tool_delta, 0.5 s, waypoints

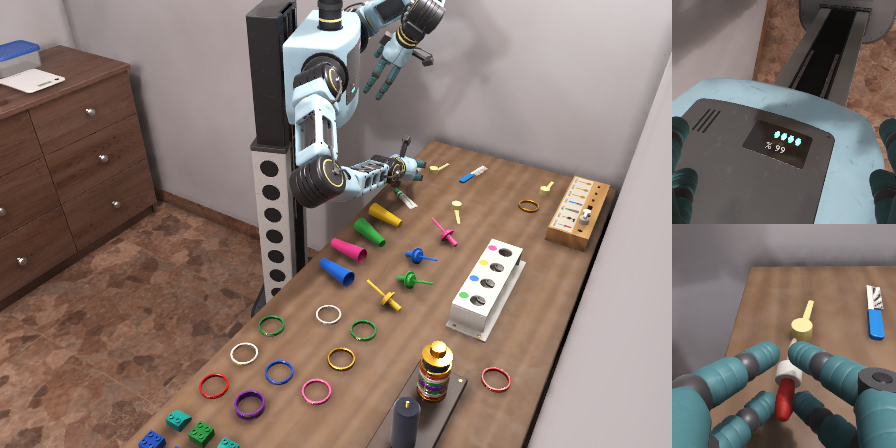R 227 812 1392, 46 42 78, 86 0 -51, 4, tips 19 -10 131, 19 10 131, -19 12 132, -19 -12 132. L 112 526 1378, -41 80 44, -25 36 -90, 112, tips 19 66 131, 19 -66 131, -19 -66 131, -19 66 131. Base. Camera 1665, 0 59 81, 100 0 0

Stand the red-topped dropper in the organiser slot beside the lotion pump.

R517502490500499498499t500500500i500500500m500491496r500508497 L500500500
